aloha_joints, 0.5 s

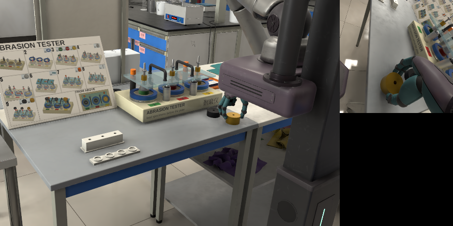R joints 13 73 -34 112 -85 -69 1, 342 -136 30, 0 -1 -100, 51 86 -1, 50, tips 15 13 124, 24 77 125, 6 79 125, -10 40 66, -21 39 60. Torso joints 868. Base. Camera -577 876 584, 73 -56 -39, -59 -81 6
[0.227, 1.281, -0.594, 1.962, -1.480, -1.207, 0.015, 0.52, 0.015, 0.013, 0.124, 0.024, 0.077, 0.125, 0.006, 0.079, 0.125, -0.010, 0.040, 0.066, -0.021, 0.039, 0.060, 0.868, 0.000, 0.000, 0.000]

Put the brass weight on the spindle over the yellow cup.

[0.229, 1.288, -0.590, 1.959, -1.474, -1.205, 0.011, 0.31, 0.017, 0.036, 0.120, 0.023, 0.064, 0.124, 0.006, 0.065, 0.122, -0.010, 0.040, 0.061, -0.020, 0.040, 0.055, 0.868, 0.000, 0.000, 0.000]
